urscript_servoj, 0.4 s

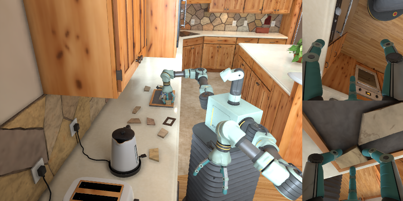R joints 72 121 -77 99 -118 112 -69, 111 -667 33, -11 3 -99, -98 -19 10, 58, tips 0 -38 146, 31 18 147, -33 19 147. L joints 101 66 -68 131 -131 141 -143, 363 319 148, 17 5 -98, -89 -42 -18, 142, tips 0 82 147, 71 -41 147, -71 -41 147. Torso joints 317. Base. Camera 901 911 891, -33 -83 -44, -93 37 1
servoj([1.2493, 2.1134, -1.3447, 1.7264, -2.0662, 1.9584, -1.2083]) # right
rq_move(150) # right
set_thumb([0.000, -0.038, 0.146]) # right
set_index([0.031, 0.018, 0.147]) # right
set_middle([-0.033, 0.019, 0.147]) # right
servoj([1.7604, 1.1543, -1.1853, 2.2856, -2.2777, 2.4651, -2.4955]) # left
rq_move(0) # left
set_thumb([0.000, 0.082, 0.147]) # left
set_index([0.071, -0.041, 0.147]) # left
set_middle([-0.071, -0.041, 0.147]) # left
set_torso([0.317])
set_base([0.000, 0.000, 0.0000])

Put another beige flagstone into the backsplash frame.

servoj([1.2322, 2.1241, -1.2358, 1.7727, -2.0950, 2.0391, -1.2124]) # right
rq_move(60) # right
set_thumb([0.000, -0.066, 0.146]) # right
set_index([0.057, 0.033, 0.147]) # right
set_middle([-0.057, 0.033, 0.147]) # right
set_base([0.000, 0.000, 0.0002])
